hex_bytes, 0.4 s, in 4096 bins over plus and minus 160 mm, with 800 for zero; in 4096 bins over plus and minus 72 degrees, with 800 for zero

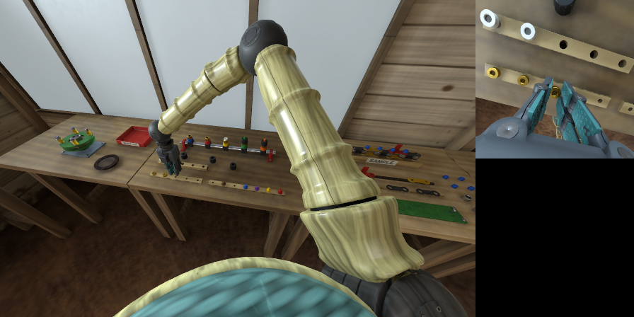R -311 607 563, 0 100 0, 98 0 -18, 19. Head -22 43. Camera 665, 0 69 73, 100 0 0

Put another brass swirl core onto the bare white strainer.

AAAA3A52C800800800DFF800800
